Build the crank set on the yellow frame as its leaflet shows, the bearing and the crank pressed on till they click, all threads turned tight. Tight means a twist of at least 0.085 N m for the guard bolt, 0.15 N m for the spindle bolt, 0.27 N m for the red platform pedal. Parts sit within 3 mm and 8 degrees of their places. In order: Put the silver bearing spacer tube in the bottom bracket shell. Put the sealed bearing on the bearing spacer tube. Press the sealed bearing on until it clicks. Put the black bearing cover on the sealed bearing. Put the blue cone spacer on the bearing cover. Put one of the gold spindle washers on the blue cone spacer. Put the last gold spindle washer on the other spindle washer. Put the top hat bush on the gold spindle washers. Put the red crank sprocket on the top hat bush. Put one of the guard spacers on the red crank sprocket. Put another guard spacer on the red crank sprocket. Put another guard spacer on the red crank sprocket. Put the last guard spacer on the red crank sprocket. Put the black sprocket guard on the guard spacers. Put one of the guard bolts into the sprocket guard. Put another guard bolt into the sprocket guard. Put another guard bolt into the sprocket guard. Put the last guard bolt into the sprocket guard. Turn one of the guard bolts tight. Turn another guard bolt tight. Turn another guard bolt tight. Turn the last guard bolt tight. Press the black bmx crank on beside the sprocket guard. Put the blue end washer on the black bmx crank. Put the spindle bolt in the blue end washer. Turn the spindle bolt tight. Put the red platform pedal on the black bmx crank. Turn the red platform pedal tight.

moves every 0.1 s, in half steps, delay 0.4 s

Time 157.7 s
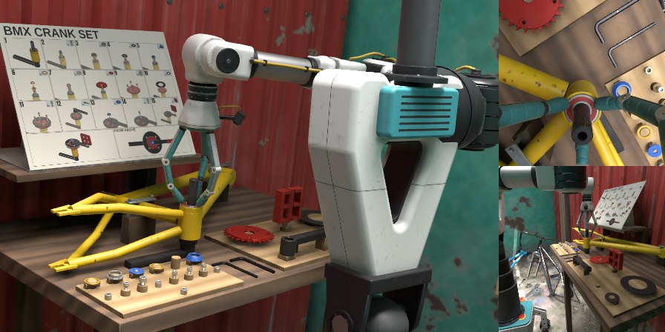C513 R481603621500600500475500403030t500477699i518511699m482511699e571536639

Rt500506499i492495498m508495498
Rt500501500i499500500m501500500
Rt500507498i493496498m507496498
Rt500499500i503502501m497502501
hold
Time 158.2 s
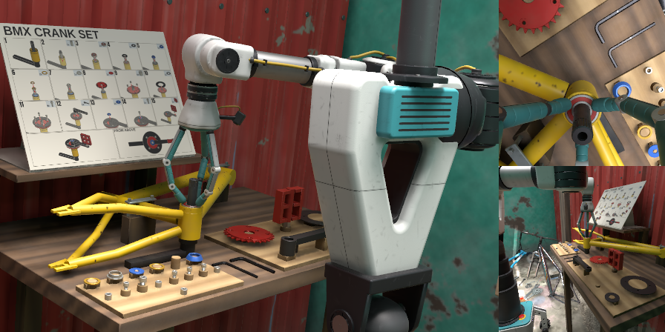C513 R481603621500600500475500403026t500479700i516509699m484509699e571536639

R500502496t500497501i504502501m496502501
R500504496i501501500m499501500
R500504496
Rm501500500
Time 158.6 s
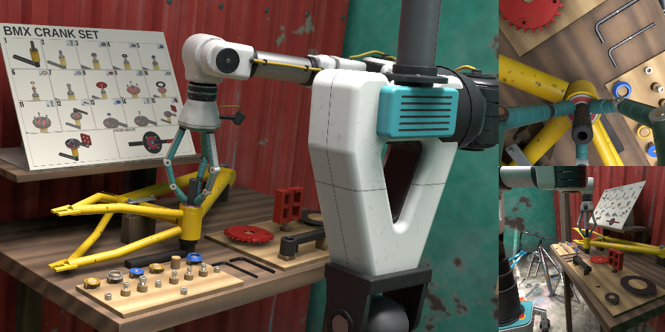C513 R481603621500600500475500403022t500483699i515509699m485509699e571536639

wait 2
R500506498
R500510498502500500500m501499500
R500512498
R500516498i499500501m501499501
R500520498t500503499i496498499m504497499
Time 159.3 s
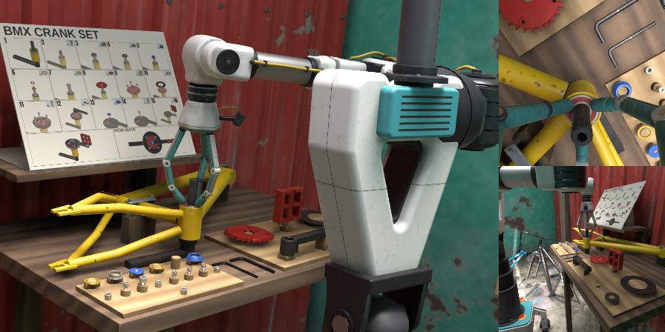C513 R481604621500600500475500403024t500482699i516509699m484510699e571537639

R500524498t500509498i489494497m511493497
R500526498t500514496i482490494m518489494
R500526500t500513495i482490493m518489493
Rt500509497i488493496m512493496
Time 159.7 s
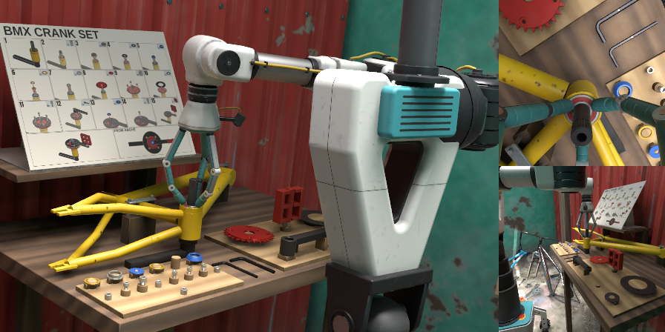C513 R481604621499600501475500403024t500482699i517509699m484510699e571537639

R502522498t500505499i492495498m507495498
R502514498t500506499i490495498m509495498
R502506498t500507498i489494497m510494497
R502502498
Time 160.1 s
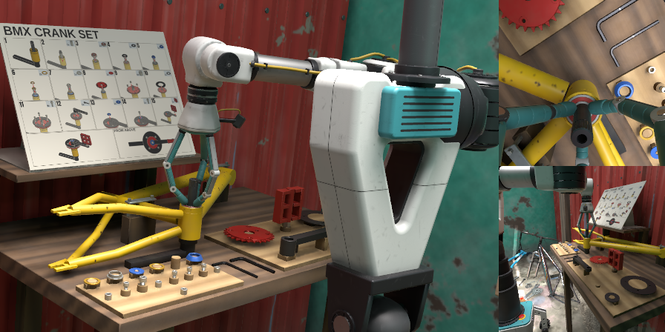C513 R481605621499600501475501403014t500487697i512507697m489507697e570537639

R502498498t500506499i491495498m508495498
Rt500505499i493496498m507496498
R502498496t500503500i494496499m505497499
Rt500501500i497497499m503498499
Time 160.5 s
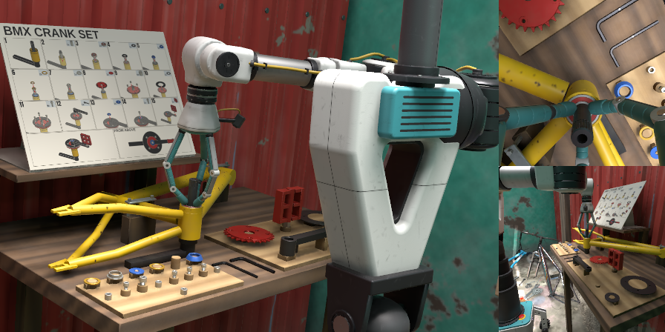C513 R481605621500600500475500403014t500487697i512507697m489507697e570537639

Rt500501500i498498500m502499500
Rt500499500i500499500m501500500
R500496498i500500501m501500500
R500486498t500501500i500499500m501500500
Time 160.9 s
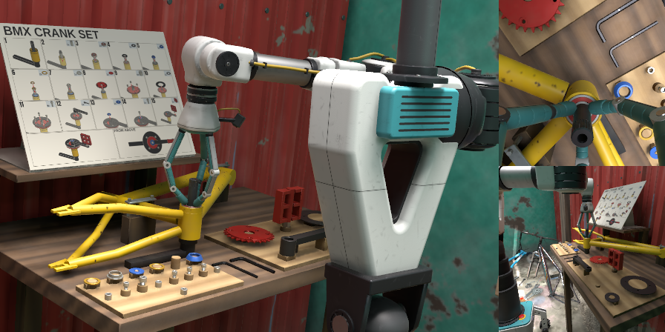C513 R481604621500600500475500403015t500486698i512507698m488507698e570537639

R500470498t500501500i500500499m500500499
R500444498t500499500i501500499m500500499
R504424500t500498500i501501500m499500500
R525412511t500497500i502502500m498501500
R549412525t500494500i505503500m495503500
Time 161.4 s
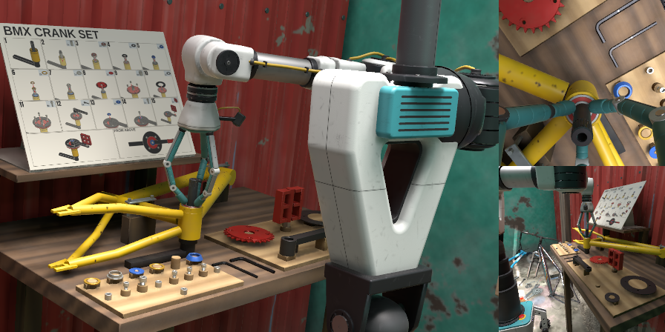C513 R481603621500600500475500403017t500485698i513507699m487508699e571537639

R578432542t500488501i511506501m490506500e579468510
R597458553t500484501i514508501m486508501e597480509
R607482558500498498500
R609494560t500494500
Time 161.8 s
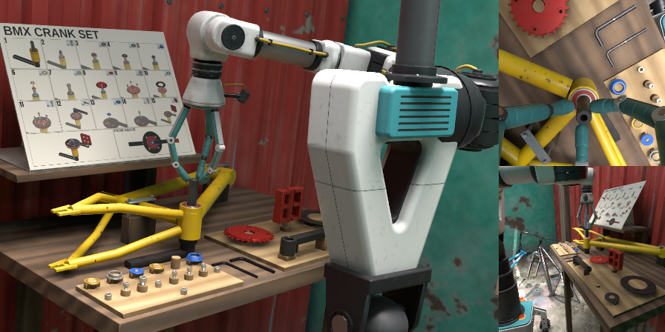C513 R484588623500600501475501403025t500481698i516509698m483510698e574529640

R609504560
R609510558
R607516558
R607518558500498500500e607514478
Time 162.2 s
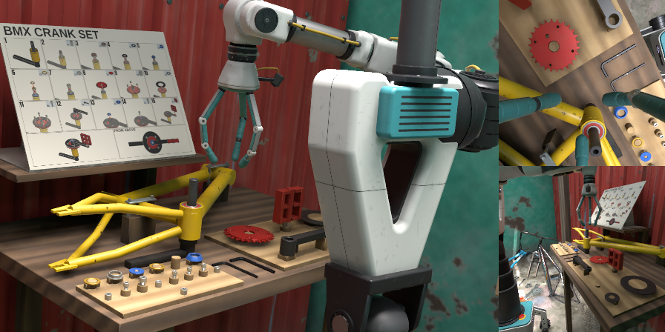C513 R503583634500600501475501403056t500465699i530517699m470517699e593528641

R607522558e601514474
R607524560e600510469
R607528558
R605530558
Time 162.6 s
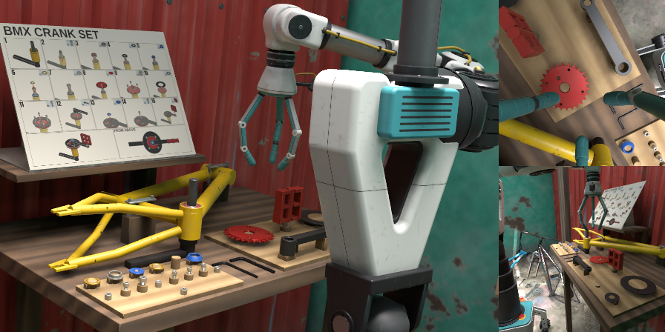C513 R523586645500600500476500403057t500465699i530517699m470517699e613531638

R605534556500498498500
R603536558
R603538558
R603540556
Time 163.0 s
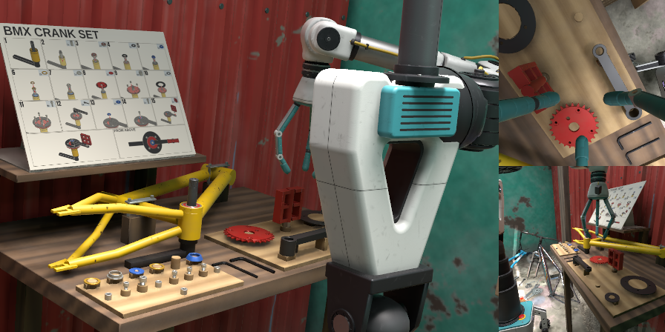C513 R543591656499600500477500403057t500465699i530517699m470517699e630533632

R603546554
R601550555502498500500
R595558551
R587560547
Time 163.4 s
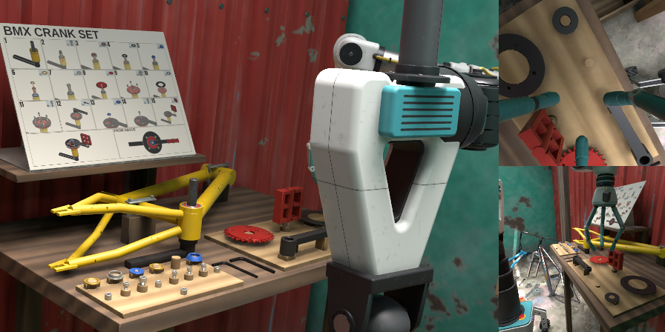C513 R559598666500600499477499403057t500465699i530517699m470517699e640535627

R562556533
R535548518
R514534505
R504522500
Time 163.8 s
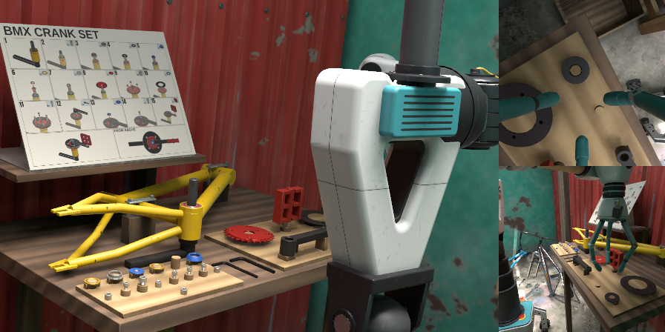C513 R579609677500600499478499402057t500465699i530517699m470517699e651537619

hold
R500502498
hold
hold
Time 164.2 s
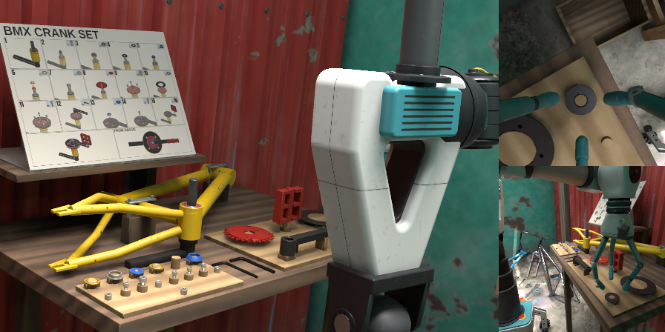C513 R584616680500600500478500402057t500465699i530517699m470517699e652538618

R498508496
R498520498
R496536498
R498542498
R498538496
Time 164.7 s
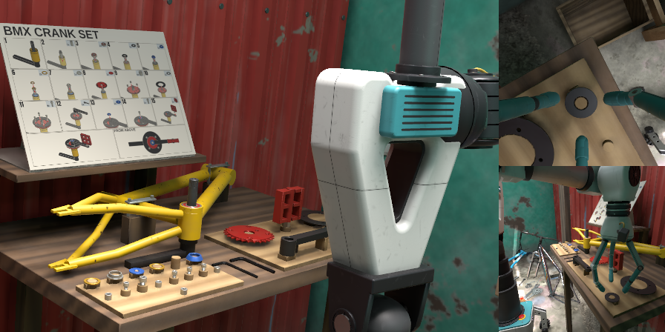C513 R584618680500600500478500402057t500465699i530517699m470517699e652538618

R500526496
R500514496
R500508498
hold
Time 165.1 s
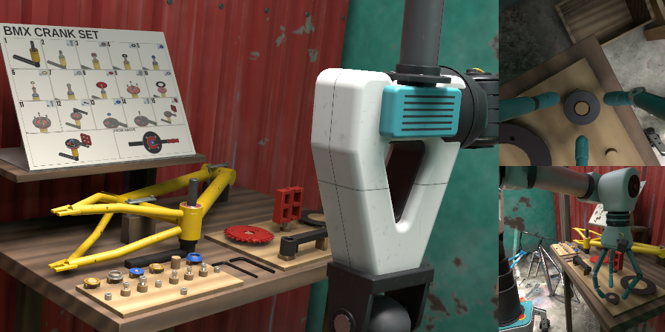C513 R584624680500600500478500402057t500465699i530517699m470517699e652540619

hold
hold
Rt500503500i498499500m503498500
hold
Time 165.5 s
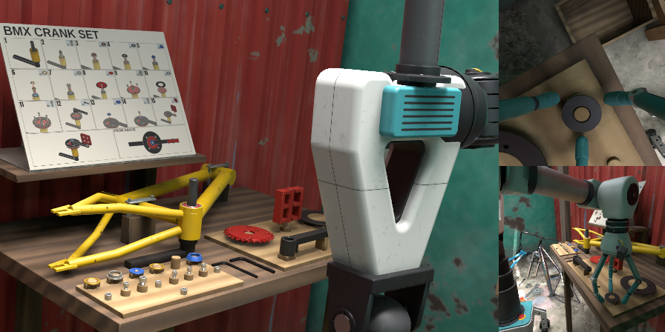C513 R584628680500600500478500402057t500465699i530517699m470517699e652540619

Rt500503500
Rt500503500i498499500m503498500
Rt500503500
Rt500503500i498499500m503498500
Rt500503500i498499500m503499500
Ri498499500
Ri498499500m502499500
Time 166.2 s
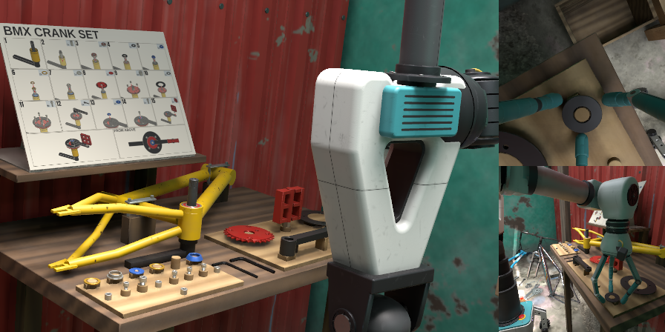C513 R584628680500600500478500402050t500469699i528516699m473515699e651540619

Rt500502500i498499500m503498500
Rt500503501i498499501
Rt500503500m502498500
hold
Ri496498500m503498500
R500494496i495497499m504498499
R498490496t500501499
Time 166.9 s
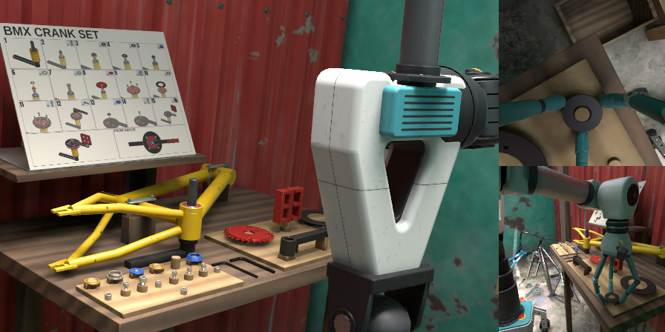C513 R584628680500600500478500402043t500473700i525515699m476514700e651540619

R498480496t500500499i496497499
R496472494
R485460489
R469452480
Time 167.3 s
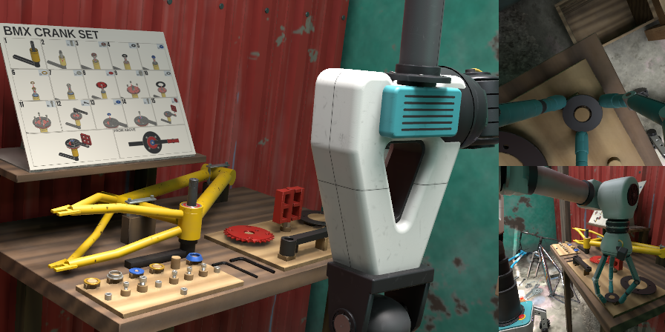C513 R584627680500600500478500402042t500473700i524514700m476514700e652540619

R442442465e483488515
R419436452
R407436443
R403440439
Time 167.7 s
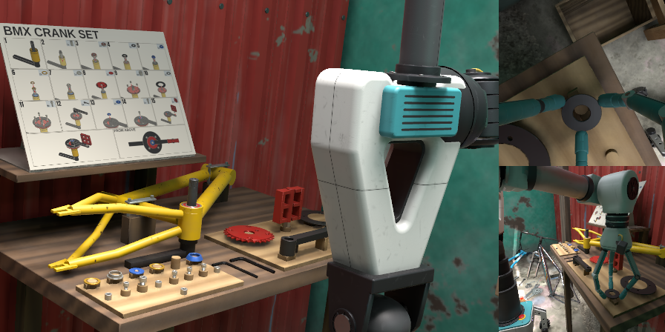C513 R582622679500600500478500402043t500472699i525513700m476513700e651539619

R401446439
R397448440
R396452438e436490538
R396454438e430488538
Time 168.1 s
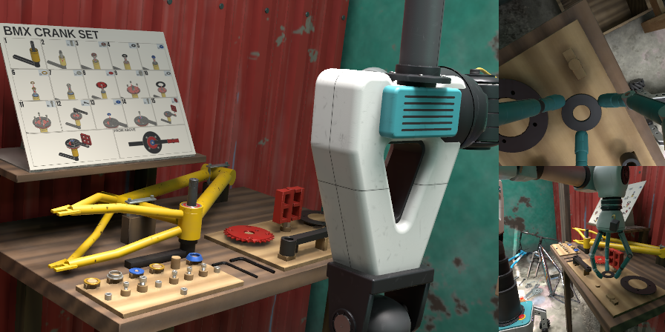C513 R568612671500600501478501402043t500472699i525513700m476513700e646538623

R394456436e428486536
R394458436
R394460436
R394462436
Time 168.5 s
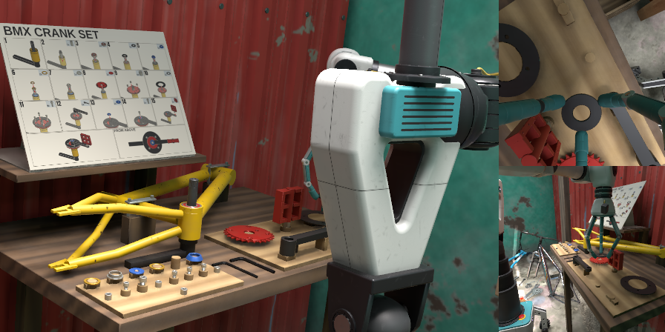C513 R552604662500600501478501402043t500472699i525513700m476513700e637537629

R394464436
R392466436e401482521
R392468436
R392470434
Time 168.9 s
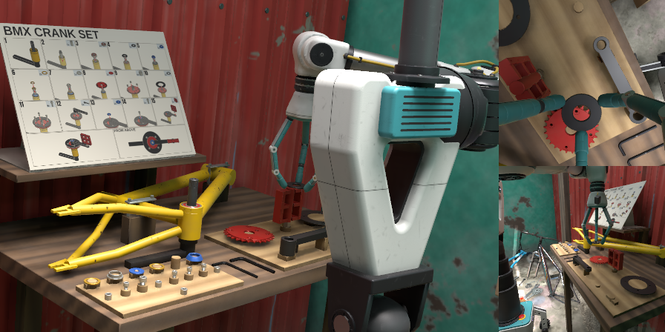C513 R530596650500600500478501402043t500472699i525513700m476513700e618534637

R392476434
R390478434
R390484434e394488496
R396490436e395488490
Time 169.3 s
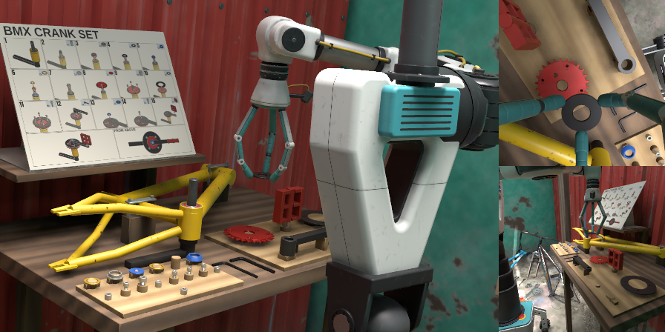C513 R513590640500600500478500402043t500472699i525513700m476513700e603531640

R419502448e419494488
R444510465
R471514480
R485516489
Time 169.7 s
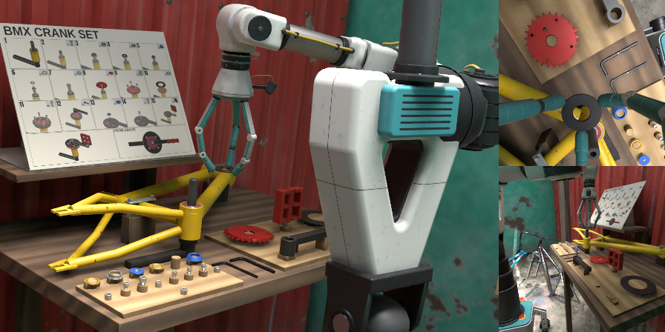C513 R493587628501600500478500402043t500472699i525513700m476513700e582529641

R494510494500500502500
hold
hold
hold
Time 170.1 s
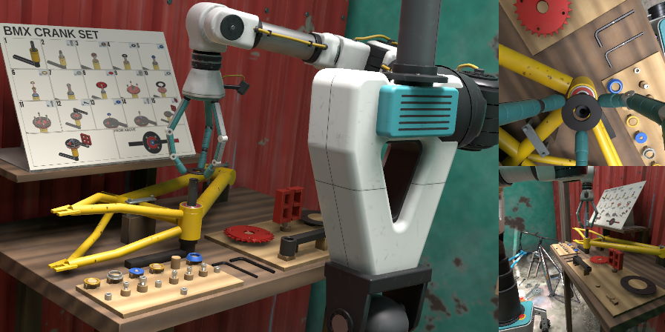C513 R481588621501600500478500402043t500472699i525513700m476513700e570529639

R502500498
R502504496
hold
hold
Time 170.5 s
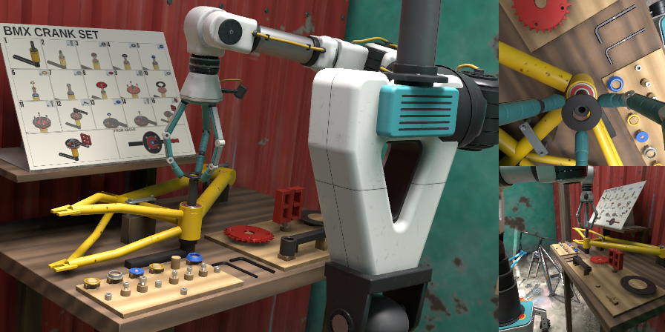C513 R480590621500600500478500402043t500472699i525513700m476513700e570530639

hold
R500500498
R498500498
R498504498
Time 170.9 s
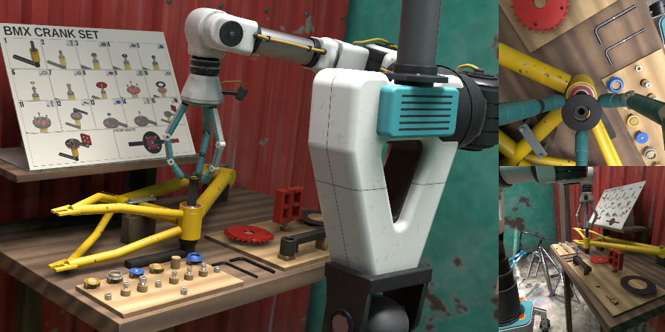C513 R481591621500600500478500402043t500472699i525513700m476513700e570530639

R498506496
R500508496
R500508498
R500512498
R500520498
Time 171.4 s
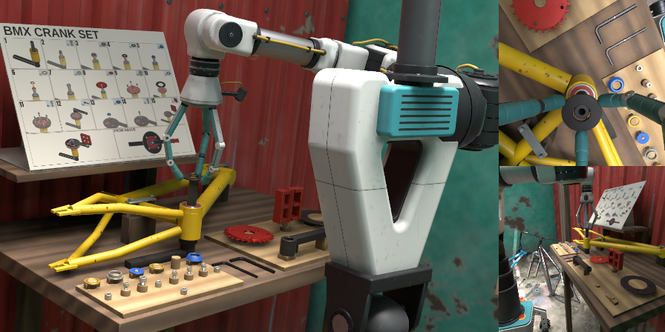C513 R481591621500600500478500402043t500472699i525513700m476513700e570530639

R502534496
R502546496
R500544498
R500534498
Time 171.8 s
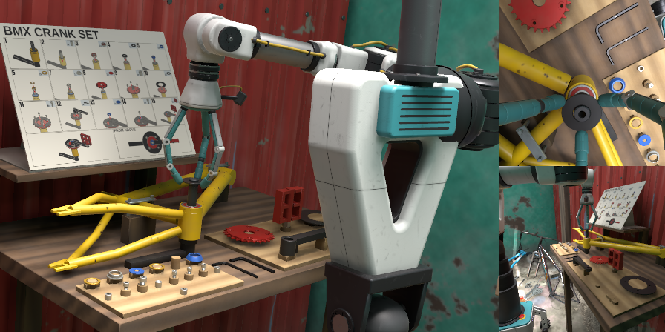C513 R480594621500600500478500402043t500472699i525513700m476513700e570531639

R500522498
R500514496
Rt500503501i498500499m501500500
Rt500502501i497501499
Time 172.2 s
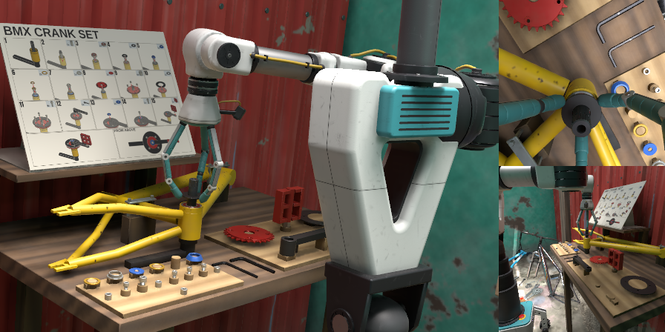C513 R481601621500600500478500402043t500472699i525513700m476513700e570536639

Rt500503500i497501499m502500499
R500498498t500503499i496500499m503500499
Ri496499499
Rt500502499i497498499
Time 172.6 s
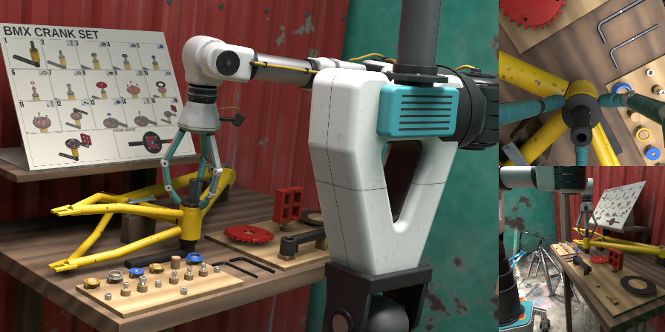C513 R481604621500600500478500402043t500472700i525514700m476514700e571537639

Rt500501500i499499500m501500500
Rt500499500i501500500m499500500
Rt500498500i501501500
Rt500497500i502501500m498501500
